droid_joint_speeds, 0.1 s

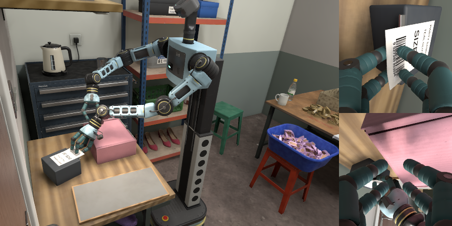R joints 66 30 -82 72 93 -50 -137, 586 -49 148, 19 54 -82, -97 21 -8, 19, tips 18 -17 131, 19 18 131, -19 18 131, -19 -18 131. L joints 40 -6 -28 47 -26 -56 -119, 690 143 89, 66 28 -69, 64 27 72, 6, tips 19 10 131, 19 -13 131, -19 -11 131, -19 13 131. Torso joints 910. Base. Camera 768 1182 823, -43 -78 -45, -90 43 9

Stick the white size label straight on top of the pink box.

[0.00, -0.01, 0.00, -0.01, 0.01, 0.00, -0.01, 0.83, 0.000, 0.000, 0.000, 0.000, 0.000, 0.000, 0.000, 0.000, 0.000, 0.000, 0.000, 0.000, 0.04, -0.01, 0.00, -0.06, 0.01, 0.02, 0.00, 1.00, 0.000, 0.000, 0.000, 0.000, 0.000, 0.000, 0.000, 0.012, 0.000, 0.000, 0.000, 0.000, 0.000, 0.000, 0.000, 0.00]
